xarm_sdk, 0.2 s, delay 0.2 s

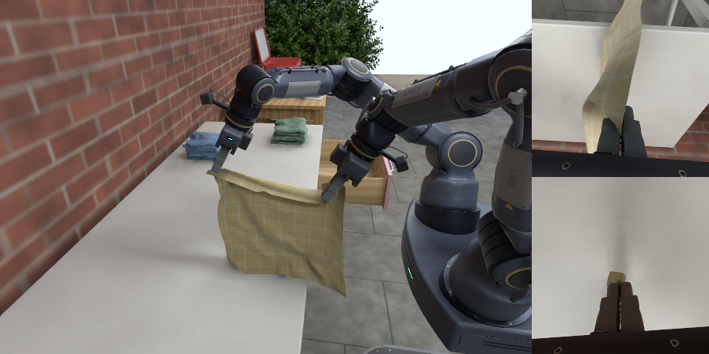R 653 2 1096, 46 4 -89, 10 -100 0, 2. L 382 47 1065, 50 -1 -87, 3 100 0, 2. Base. Camera 378 729 1457, 18 -87 -46, -98 -19 -3
right.set_servo_cartesian([652.9, 2.0, 1096.2, 179.9, -27.6, 5.7])
right.set_gripper_position(14)
left.set_servo_cartesian([382.2, 47.2, 1065.4, -180.0, 29.8, 178.5])
left.set_gripper_position(14)
base.move(0.0, 0.0, 0.0)

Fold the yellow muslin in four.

right.set_servo_cartesian([670.4, -6.9, 1121.8, 179.9, -30.2, 4.8])
right.set_gripper_position(22)
left.set_servo_cartesian([388.1, 23.9, 1098.2, -180.0, 31.5, 179.2])
left.set_gripper_position(22)
base.move(0.0, -0.1, 0.0)
